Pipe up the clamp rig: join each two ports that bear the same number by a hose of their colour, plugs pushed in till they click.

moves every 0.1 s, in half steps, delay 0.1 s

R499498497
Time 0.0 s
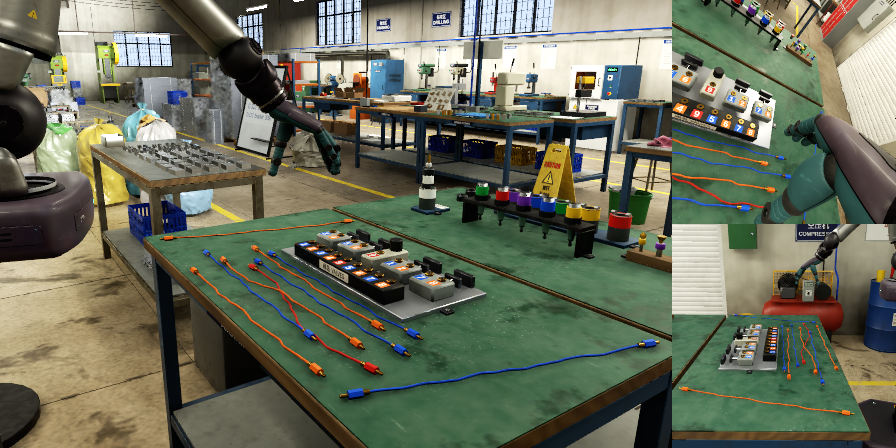C516 R482548516500600500596500528096t515488623i521606624m504606625r487607622l472604602e404436467

B503503505
B511509519
B522518538
R499502504 B532526554
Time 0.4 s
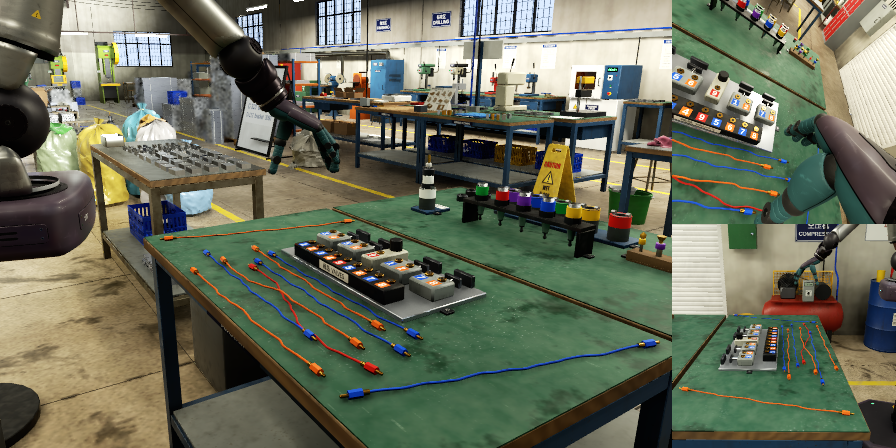C516 R481547522500600500595500531096t515488623i521606624m504606625r487607622l472604602e405436469

B537532563
B538533566
B535531561
B529524550
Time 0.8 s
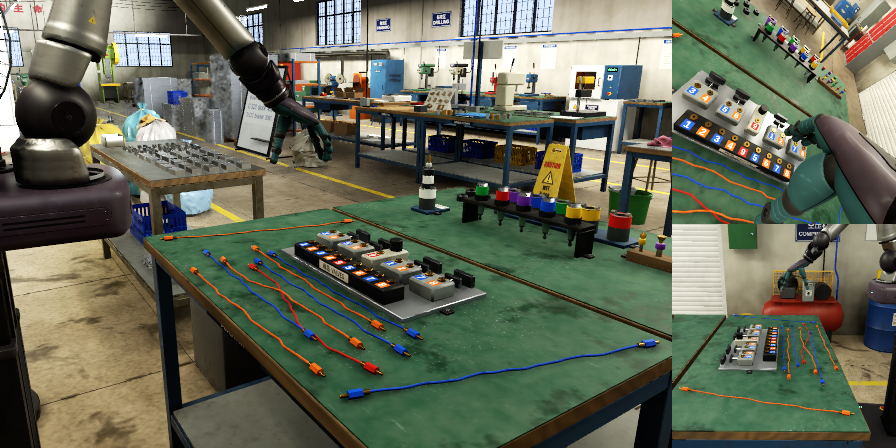C516 R476548565500600499587501550096t515488623i521606624m504606625r487607622l472604602e411436498

B519516534
hold
hold
hold
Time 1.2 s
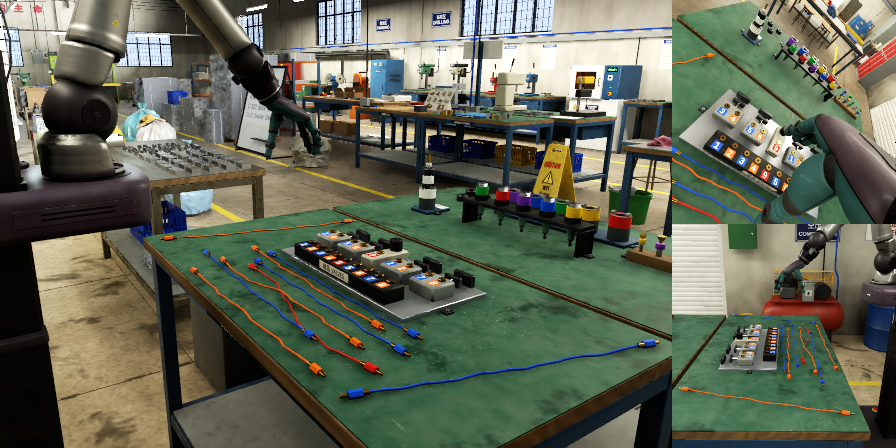C516 R471548576500600499584500555096t515488623i521606624m504606625r487607622l472604602e411436505

hold
hold
hold
hold
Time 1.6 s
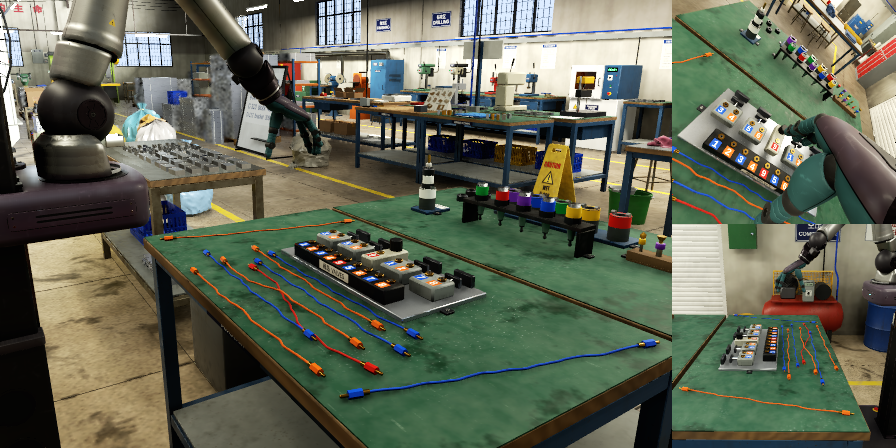C516 R472548576500600499584500555096t515488623i521606624m504606625r487607622l472604602e411436506

R499498496
hold
hold
R500502497
R499512496e500514500
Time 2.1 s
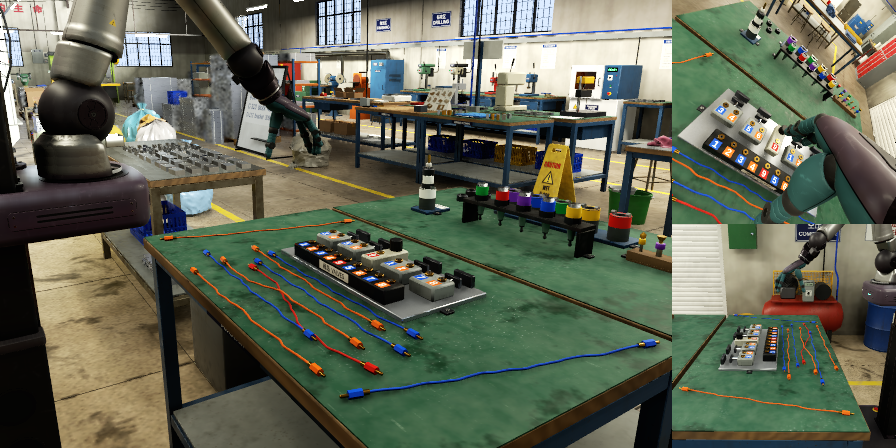C516 R472548576500600500584500555096t515488623i521606624m504606625r487607622l472604602e411436506

R499528496e500530500
R497546497e500546500
R499562498e501558507
R499568498e500562510
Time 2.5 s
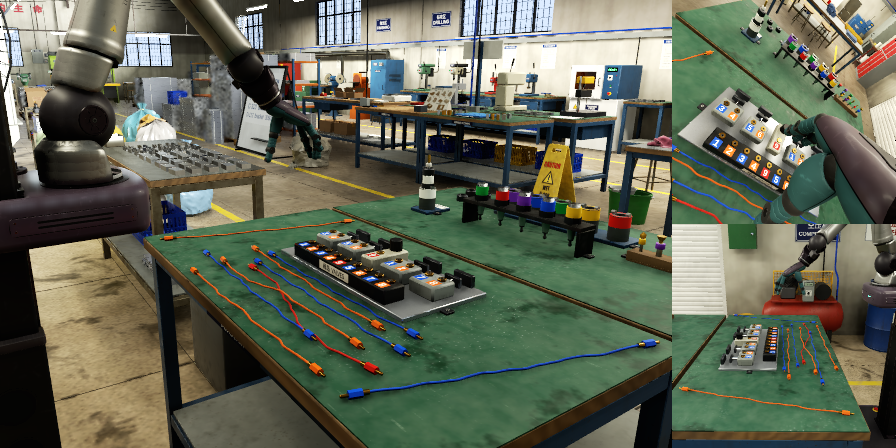C516 R472553576500600499584500555096t515488623i521606624m504606625r487607622l472604602e411442506

R499566496e501562507
R499560496e500560503
R499558496e500558500
R500554497e500558500
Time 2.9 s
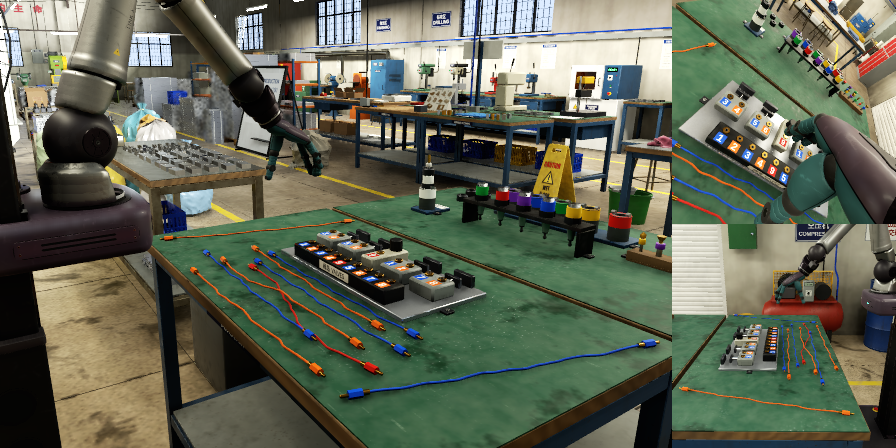C516 R472563576500600499584500555096t515488623i521606624m504606625r487607622l472604602e411451507

R500554497e500558500
R500554497e502558499
R500554497e500558497
R497548497e499556493
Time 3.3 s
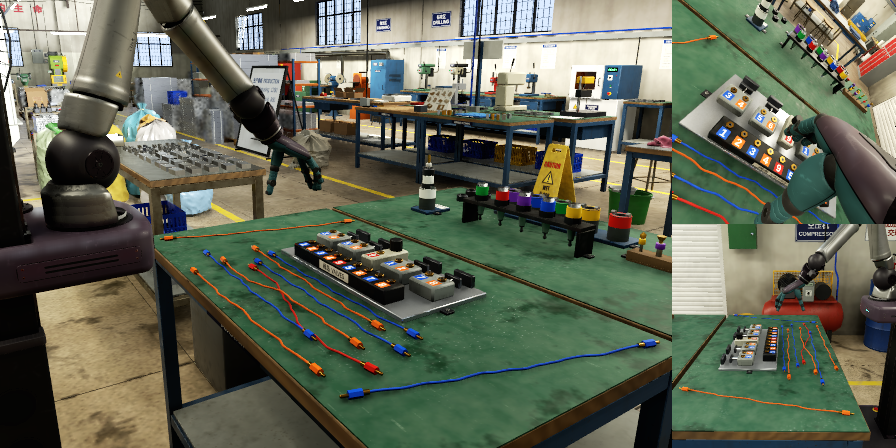C516 R472572576500600500584500555096t515488623i521606624m504606625r487607622l472604602e411460507

R499536496e500548490
hold
R500508497
hold
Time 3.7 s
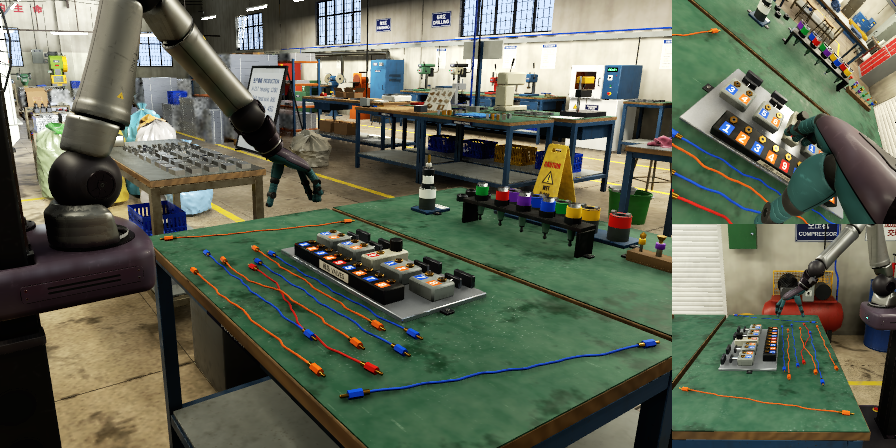C516 R472577576500600499584500555096t515488623i521606624m504606625r487607622l472604602e411466506

hold
hold
hold
hold
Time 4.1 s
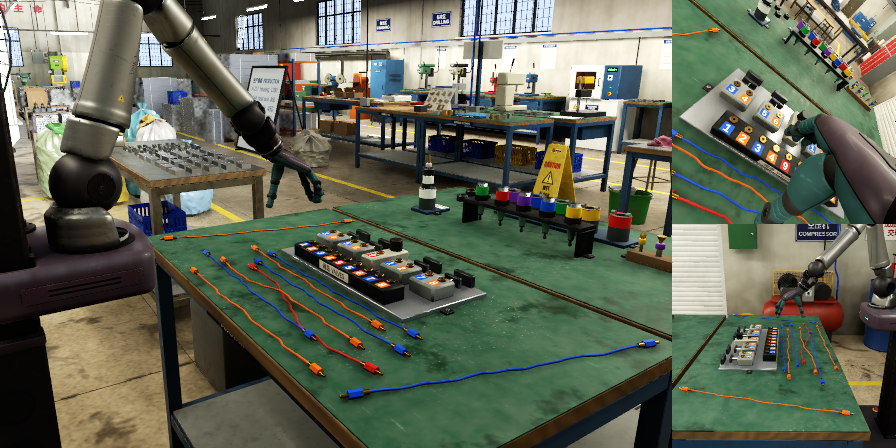C516 R472578576500600500584500555096t515488623i521606624m504606625r487607622l472604602e411466506

Ri499500500m500496500
Ri497500500m500476497r500484501l500495502
Ri496500500m501449480r500456492l502471507
Ri495500500m502445456r502438465l506442491
Rm502466457r503453448l507442463
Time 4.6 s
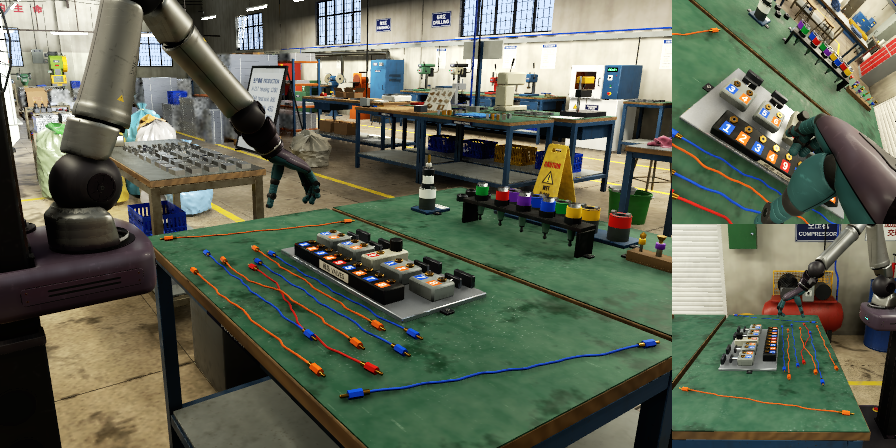C516 R472578576500600500584500555083t515488623i518605624m505566614r487574619l473585608e411466506

Rm501488474r502479458l505468455
Rm501497492l501493470
Rm500499495l500500490
Rr500500498l501500498
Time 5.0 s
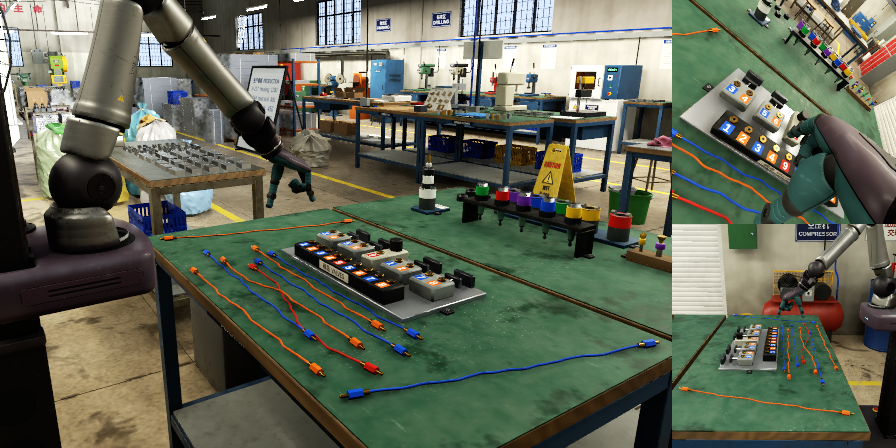C516 R472578576500600499584500555071t515488623i515605624m506543577r490540570l479539564e411466506

Rr500500498l501500498
R495498497t500510501i500484501m500500499r500501497l500501496
R483500498t500512501i500483498
R477500498t500513501i500485495l500500498
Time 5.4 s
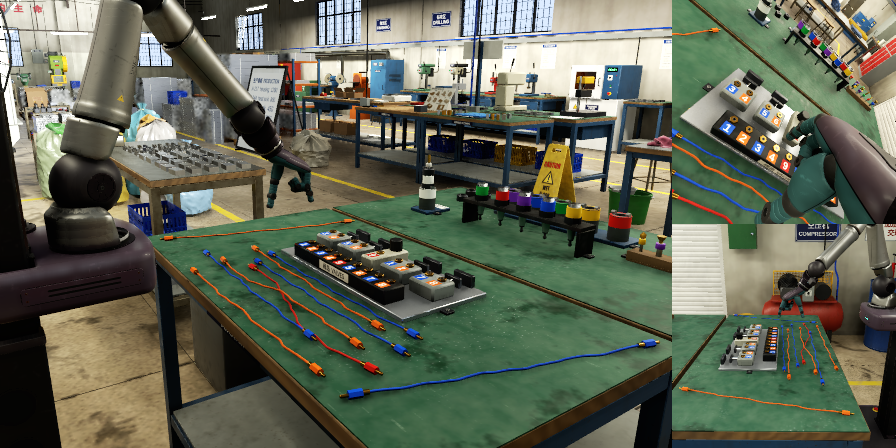C516 R471578576500600499584500555056t515496624i515591625m506544575r490540567l479539560e411466506

R480500498t500510497i501487483
Rt500511490i501489485
Rt500513483i501490490
Rt500509486i501490498
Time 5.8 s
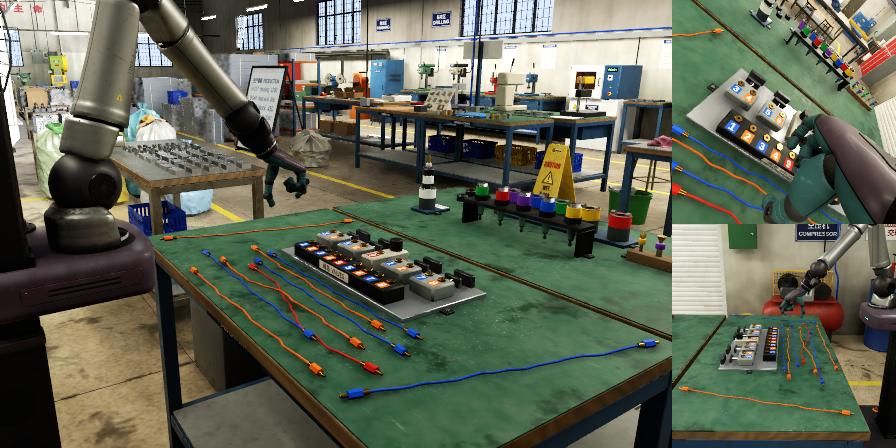C516 R469578576500600500584500555033t516511615i516576608m506544575r490540567l479539560e409466506

Rt501511491i501488500
Rt501510497i500495500
Rt502510499i501495500
Rt501509500
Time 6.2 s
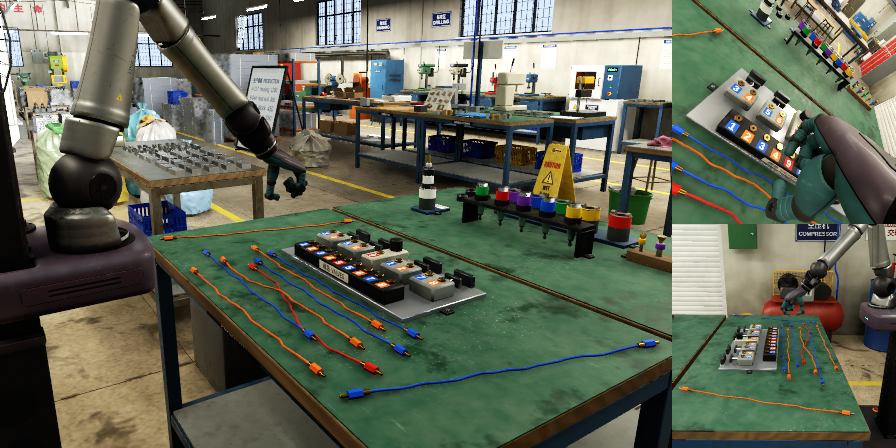C516 R469578576500600499584500555016t517524607i517567608m506543574r490540567l479539560e409466506

R498498494t500500499i501493498m500500499r500500499l500500499
R498496494t500498500i500499500m500500499l501500500
Rt500501500m500501500
Rm500500501
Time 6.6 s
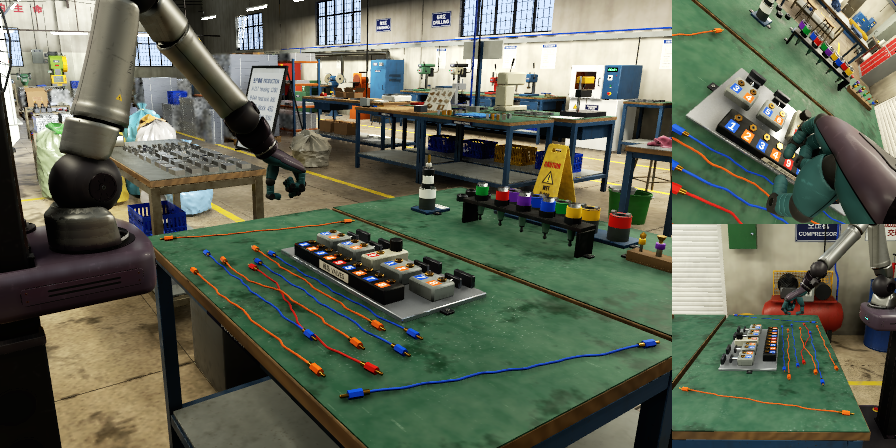C516 R468578576500600500584500555013t517526607i518563608m506544574r490540566l479539560e409465505

Rt500504499i500499499
Rt500502500i500500499
hold
Ri500501500
R493502501501498502500
R475514507504496507500
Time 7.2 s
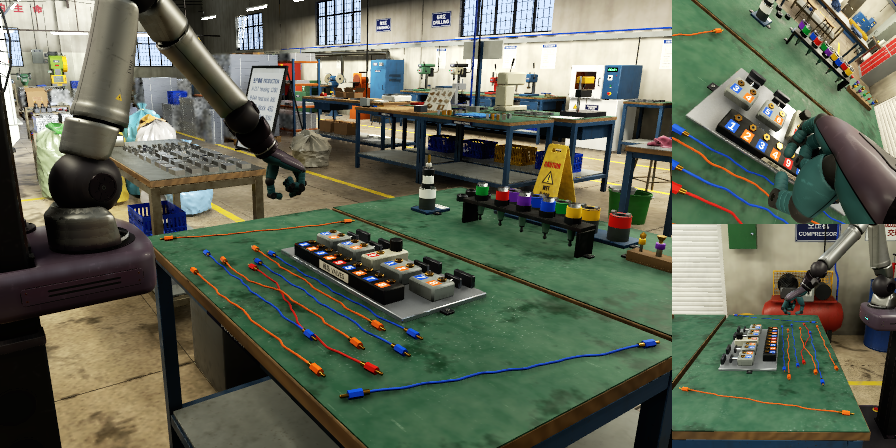C516 R468578576500600500584500555009t517530607i518564607m506543575r490540566l479539560e409465505

R446530519509492514500
R412546528512488521500e499506521
R380558539518486529500e494508531
R354566542522484533500e493512539
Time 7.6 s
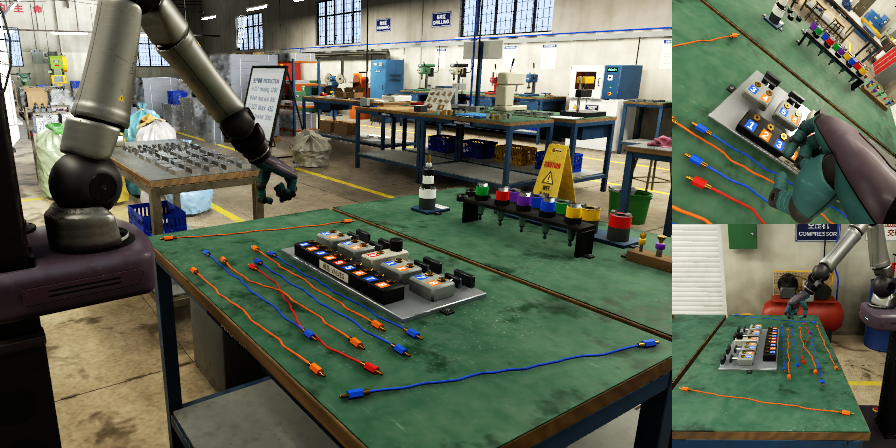C516 R457584580490599505580505559009t517530607i518564607m506543575r490540566l479539560e409466508

R340570541526486535500
R335568532528490534500e492516548
R340564520528496531500e491518552
R356558504527502524500e488520551
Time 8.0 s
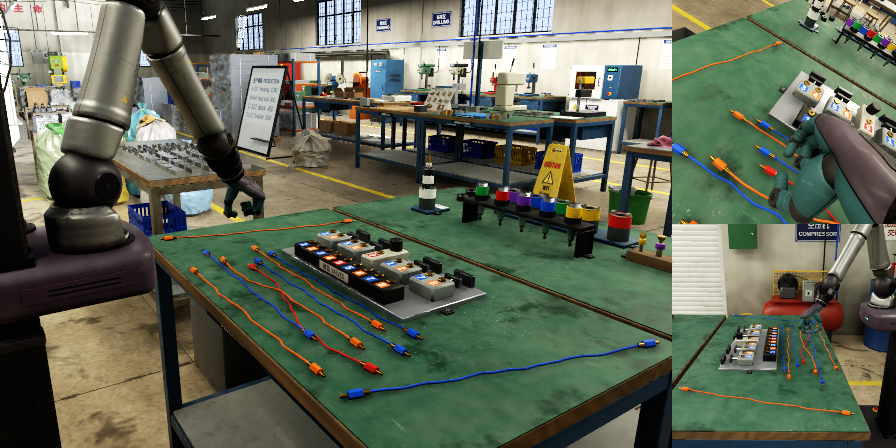C516 R431594587472594517575511566009t517530607i518564607m506543575r490540566l479539560e408469515

R380554489524510517500e485522551
R406550474521514506500e482522551
R434544461514518499500e480522548
R458538452509518492500e477520545
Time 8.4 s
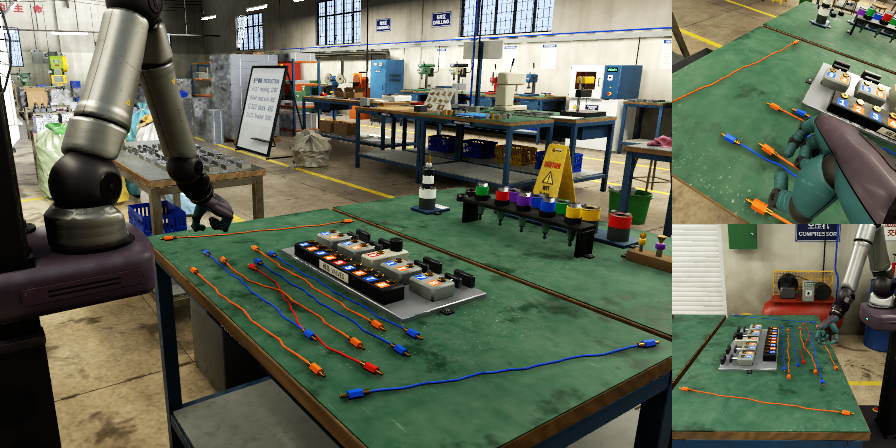C516 R414602585467590530578508562009t517530607i518564607m506543575r490540566l479539560e405472523

R475530451505518488500e476516537
R488522453501514486500e480514529
R494516461500510487500
R498510473
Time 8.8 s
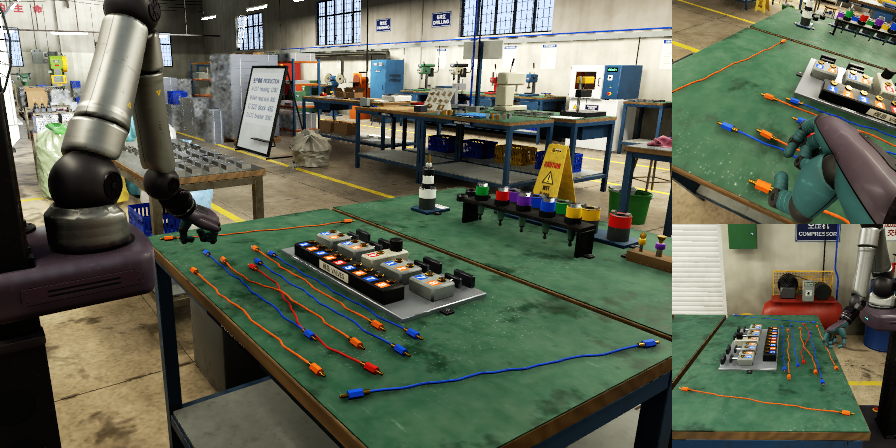C516 R412607579476591534583501556009t517530607i518564607m506543575r490540566l479539560e402474528

hold
hold
hold
hold
R497522500
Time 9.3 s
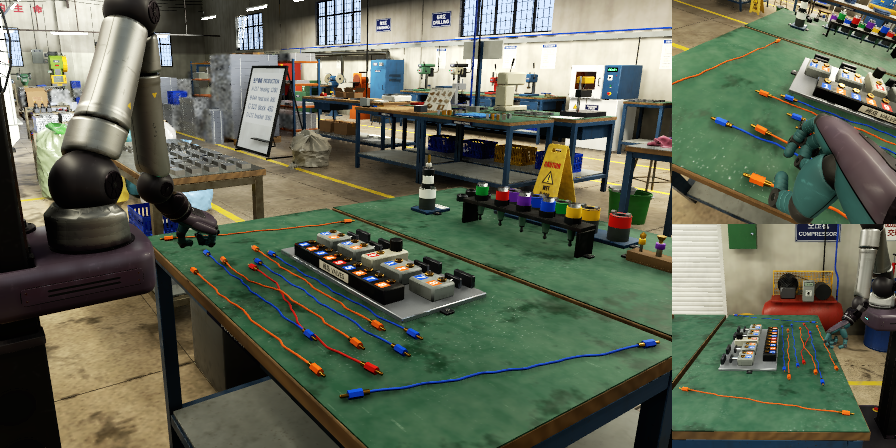C516 R412607577478591534583500555009t517530607i518564607m506543575r490540566l479539560e401475529

R494548505
R492574509
R492588512500498500500
R492582509
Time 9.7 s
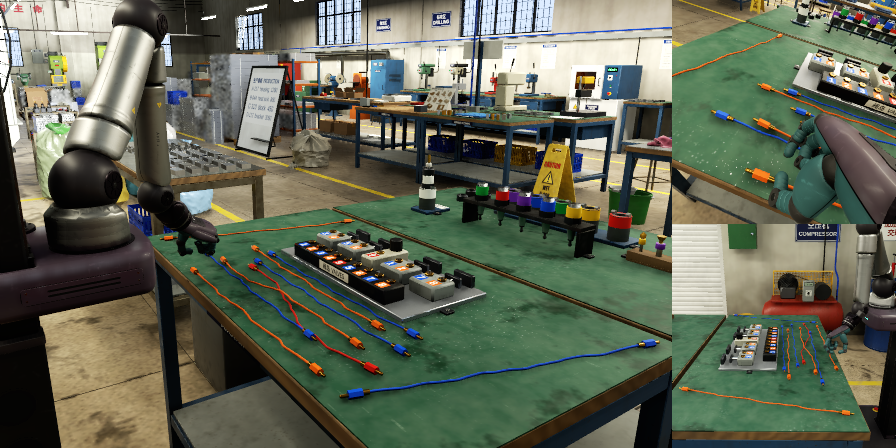C516 R411616579478591534583500555009t517530607i518564607m506543575r490540566l479539560e404483540

R494568505
R495552504
R497542500
R499528498
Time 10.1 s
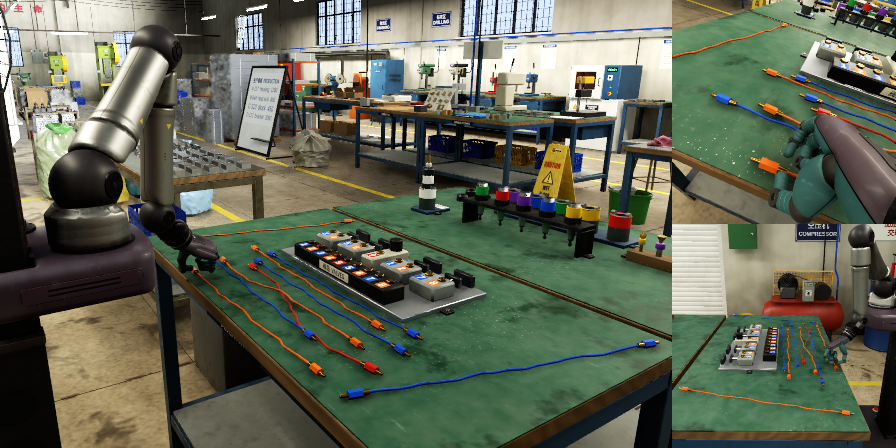C516 R410626580477591534583500556009t517530607i518564607m506543575r490540566l479539560e406493549

hold
R499504498
hold
hold
hold
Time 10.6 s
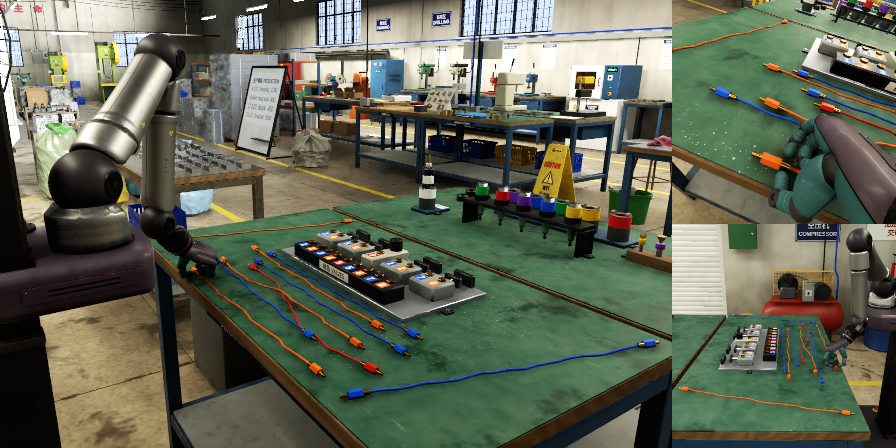C516 R410628580477591534583500556009t517530607i518564607m506543575r490540566l479539560e407495551

Rt500505500i500496501
hold
Ri500495500
R500500497i500494500
Ri501495500
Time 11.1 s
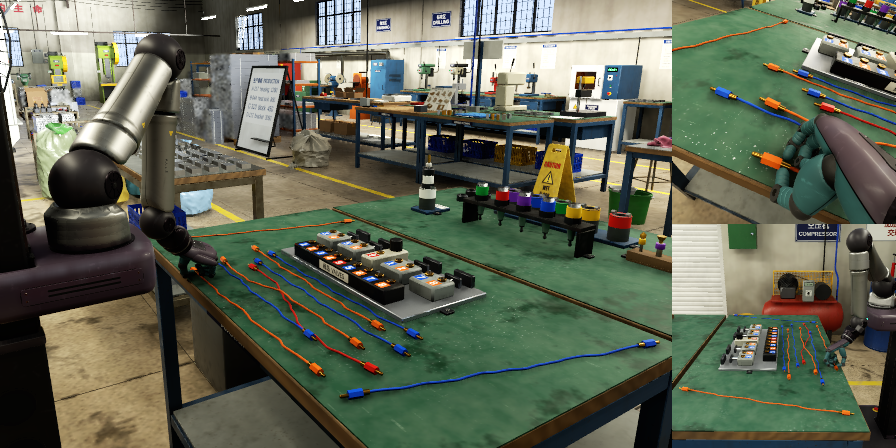C516 R410628580477591534583500556001t517535607i518559608m506543574r490540566l479539560e407495551

Rt501501500i501495500
Rt500498499i500499499
Rt500501498i500497498m500500498r500500499l500500499
Rt500502498m500500497r500500497l500500497
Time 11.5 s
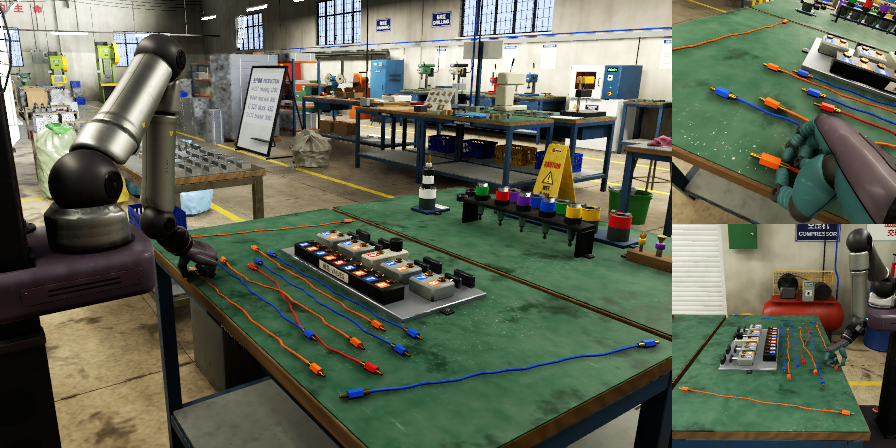C516 R410628580477591534583500556001t517534606i519556608m506543574r490540566l479539559e407496551

Rt500503499m500500497
Rt501504499i501497499m500500497r500500497l500500497
Ri501496499m500500497r500500497l500500498
Rm500500497l501501498
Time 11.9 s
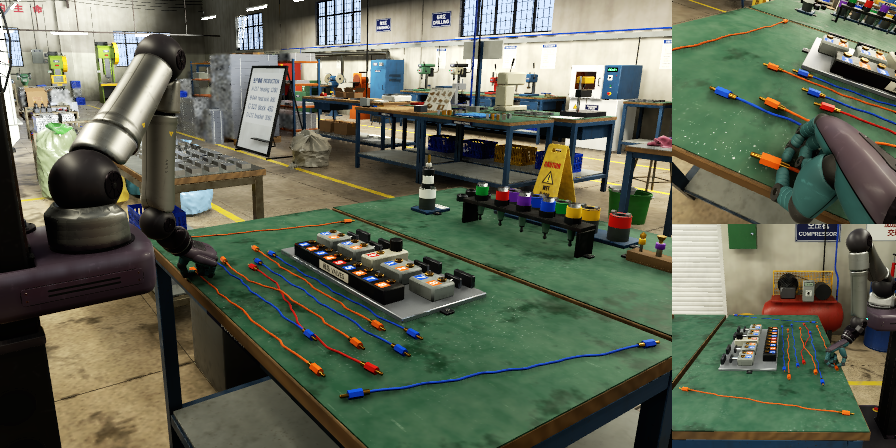C516 R410628580477591534583500556000t518534606i519556608m506543570r490540562l479539556e407496551

Rt500504498m500500497r500500497l501501498
Rm500500497l500501498
R499496498i500496498m500500497r500501498
R499492498m500501498l500501498
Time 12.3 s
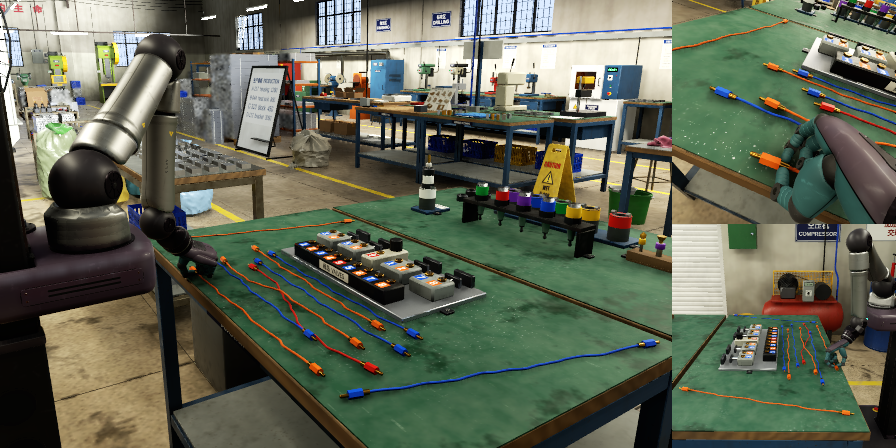C516 R410628580477591534583500556000t518535606i519555608m506544566r490540559l478540553e407495551

R499484498
R500478497m500501499r500501499
R500476497
R500474497
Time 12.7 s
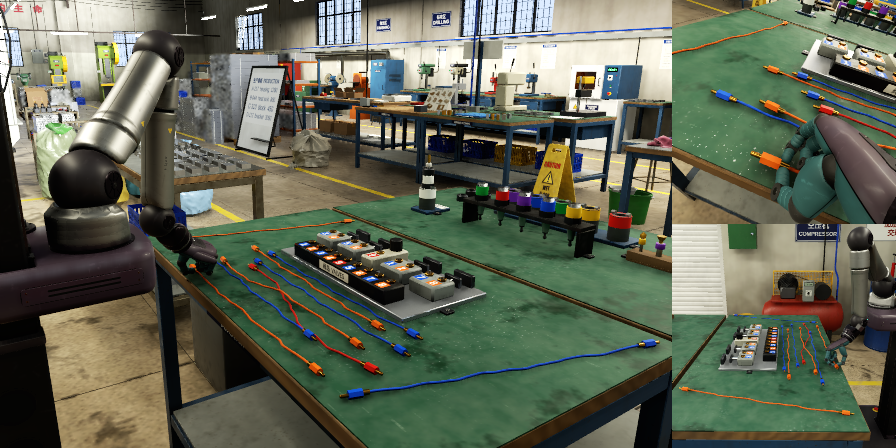C516 R410626580477591534583500556000t518535606i519555608m506545565r490542558l479541552e406493549

R500476497
hold
hold
hold
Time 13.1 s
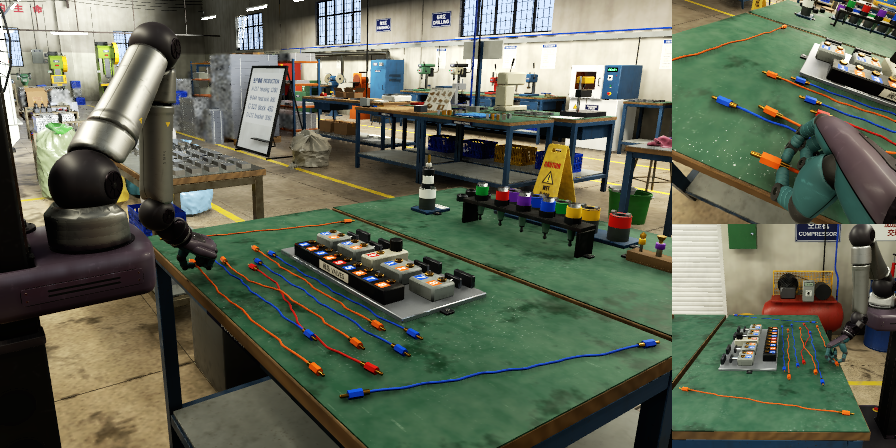C516 R410623580477591534583500556000t518535606i519555608m506545565r490542558l479541552e406490546

hold
R519490492493492495500t500507497i501494497l500500501
R541480487487486490500t502514492i503487491m500499501r500500501
R566470482478478482500t502518490i503484489
R583464478473472476500t502518489i503484490m500500501
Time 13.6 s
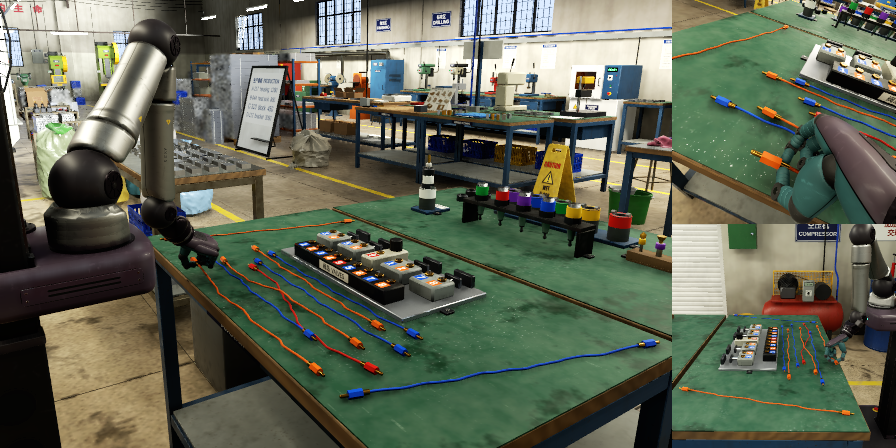C516 R413622579479593529581500559000t518535606i519553607m506544565r490542558l478541553e407486542

R592460477470470473500t502516490i503486491m500501499r499501498l500500499
R596460476470468470500t502511494i502489494m500501498l500500498
R597458473470468470500t502513493i502488493r500501498
R597458473471468467500m500500498
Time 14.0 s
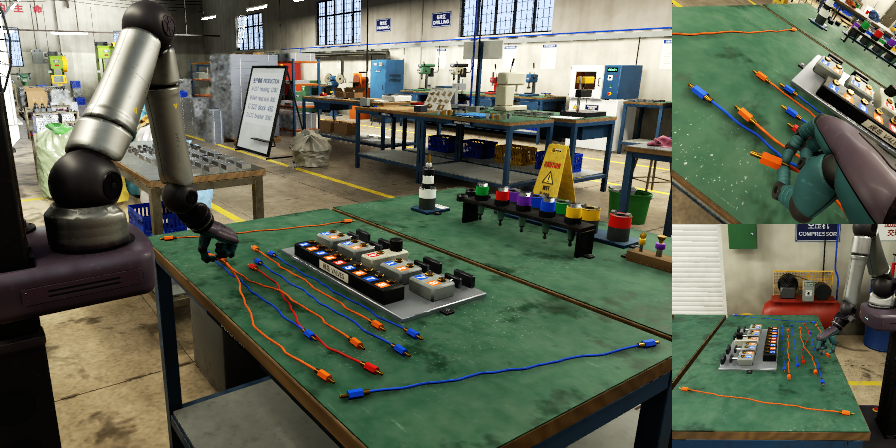C516 R427616575489599512570500571000t517536606i519553607m506545564r490542557l478541552e406479534

R599458473472468466500r500501499
R597460473474468465500t502512493i502489493
R598460474475468463500t502515492i503486492
R598460474477468462500t503517490i503484490
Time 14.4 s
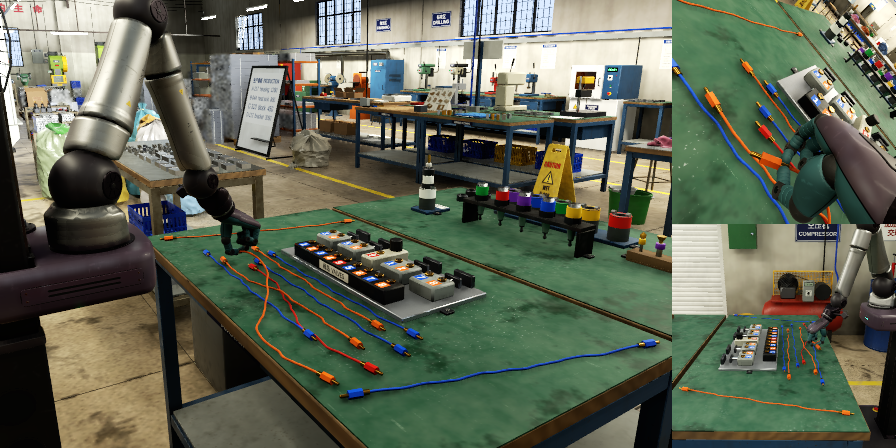C516 R441611571504600498558500581000t517536606i519553608m506545563r490543556l478541551e405476530

R597458473480468462500t503520487i503482487
R597458473481468461500t503518489i504484489l500501500
R597458473483468460500t502514492i502487492r500500499
R598460471484468459500t502513493i502488493
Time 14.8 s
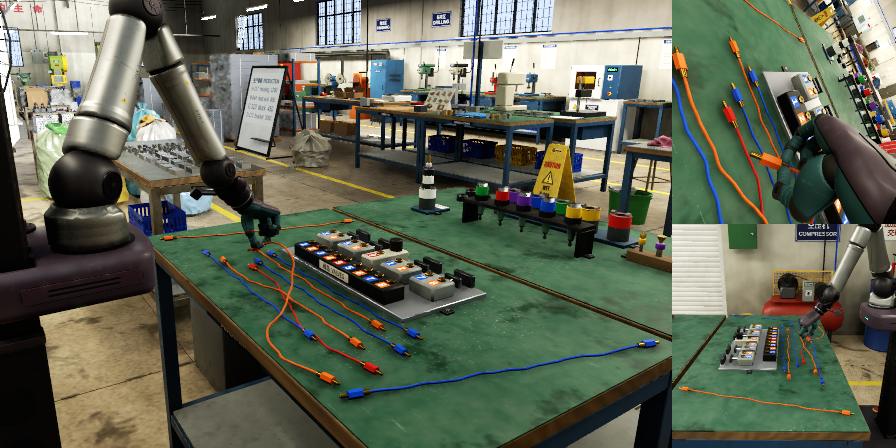C516 R459604566527595488541500591000t517536606i519553608m506545562r490543556l478542551e405474527

R605462471487468459500
R614462469489468458500e525508505
R624466466490470459500e542514507
R632468462493470459500e553518508
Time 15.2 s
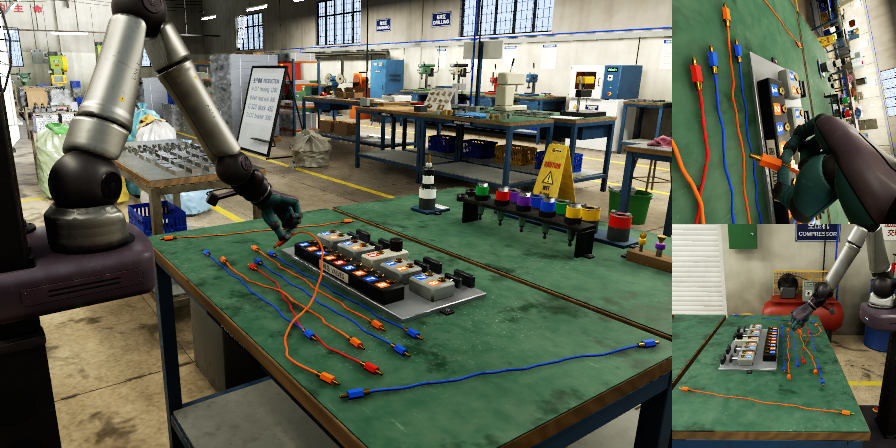C516 R476598562549586488525500597000t516536606i520553608m506545562r490543556l478542551e408475527

R638470460494472461500i502488492e568524507
R639472458495472463500t503514492i502487491e575528506
R642474459496474464500i502487492e579534505
R642474459498474466500t503516491i503486490e583540504
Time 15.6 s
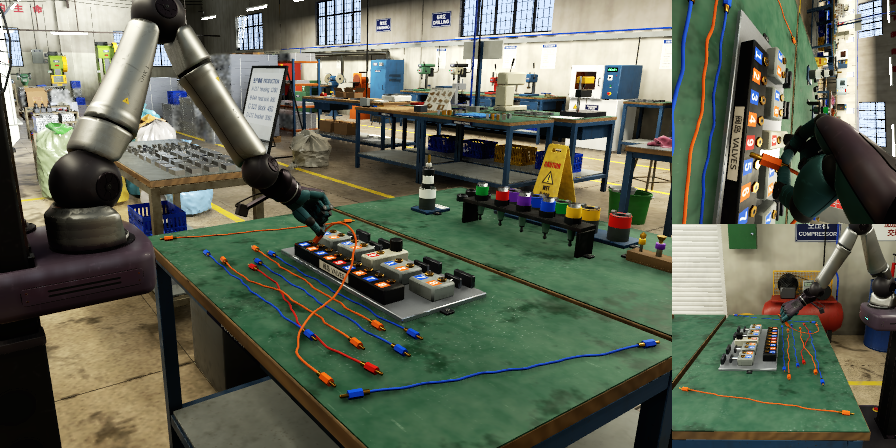C516 R498593557567574494510500600000t517536606i519553608m506545562r490543556l478542551e419478528

R644476458501474466500t502513493i502488492
R644474458501474466500
R644476458502474465500
R644476458504474463500
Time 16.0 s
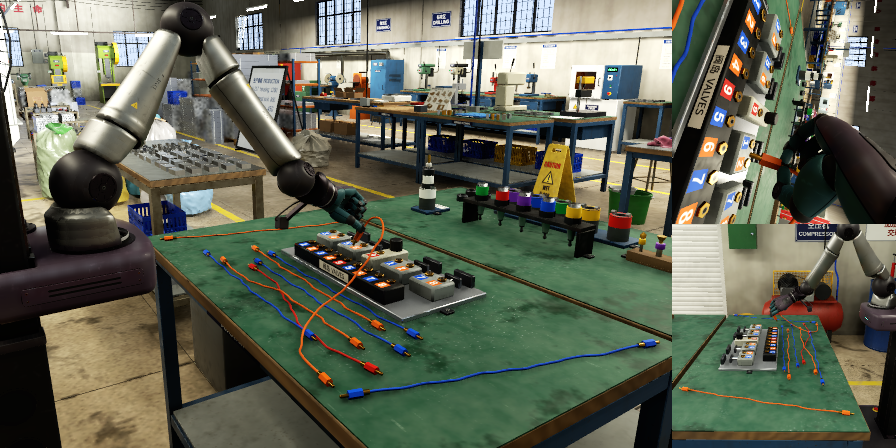C516 R521589551580560503496500600000t517536606i520553608m506545562r490543556l478542551e433486528

R644476458505474465500
R644480458505474465500
R639500461506474467500
R630528469507478471500
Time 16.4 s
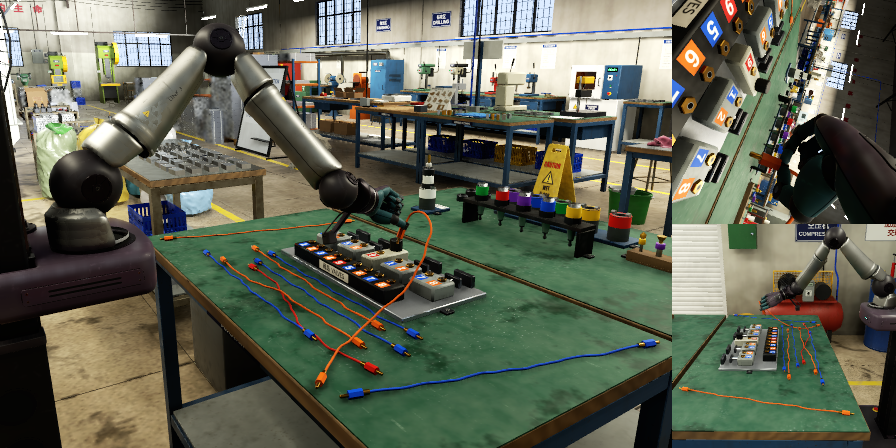C516 R544585546588544516482500598000t517536606i520553608m506545562r490543556l478542551e449497524

R600556480505484481500t503516491i502486490
R566572492t503518489i502484488
R536566499t504520487i504482486
R517550502t504522485i504480484
